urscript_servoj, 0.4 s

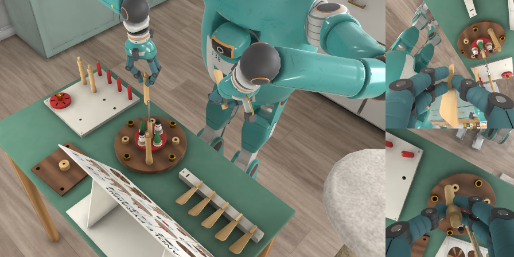R joints 86 63 -59 121 97 -94 -36, 380 -147 182, -2 5 -100, -40 92 6, 7, tips 0 -11 144, 12 12 146, -12 13 146. L joints 103 69 -66 87 -46 99 14, 432 174 337, -29 -41 -86, 81 -59 0, 1, tips 0 10 145, 12 -8 146, -12 -8 147. Torso joints 471. Base. Camera 1012 501 976, -54 -39 -75, -62 78 4
servoj([1.5001, 1.0970, -1.0249, 2.1150, 1.6955, -1.6325, -0.6270]) # right
rq_move(241) # right
set_thumb([0.000, -0.011, 0.144]) # right
set_index([0.012, 0.012, 0.146]) # right
set_middle([-0.012, 0.013, 0.146]) # right
servoj([1.7948, 1.2098, -1.1482, 1.5206, -0.8057, 1.7266, 0.2402]) # left
rq_move(253) # left
set_thumb([0.000, 0.010, 0.145]) # left
set_index([0.012, -0.008, 0.146]) # left
set_middle([-0.012, -0.008, 0.147]) # left
set_torso([0.471])
set_base([0.000, 0.000, 0.0000])

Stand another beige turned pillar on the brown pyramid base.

servoj([1.5988, 0.7987, -1.0861, 1.9532, 1.6355, -1.6495, -0.4872]) # right
rq_move(255) # right
set_thumb([0.000, -0.001, 0.140]) # right
set_index([0.012, 0.003, 0.142]) # right
set_middle([-0.012, 0.004, 0.143]) # right
rq_move(255) # left
set_thumb([0.000, 0.001, 0.141]) # left
set_index([0.012, -0.001, 0.143]) # left
set_middle([-0.012, 0.002, 0.142]) # left
